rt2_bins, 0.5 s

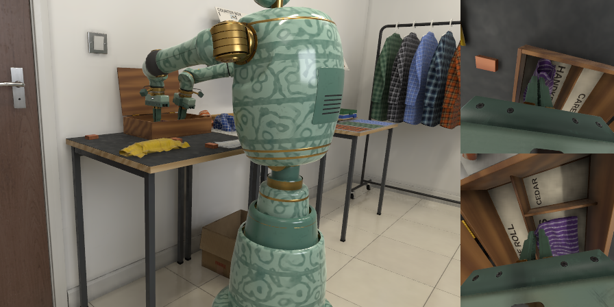R 675 -103 859, 22 0 -98, -98 0 -22, 8. L 613 88 868, 0 0 -100, 100 0 0, 3. Base. Camera -647 1052 1094, 64 -74 -22, -75 -66 4

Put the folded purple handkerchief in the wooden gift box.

0 123 126 118 128 138 128 238 127 128 116 128 128 128 245 128 128 128
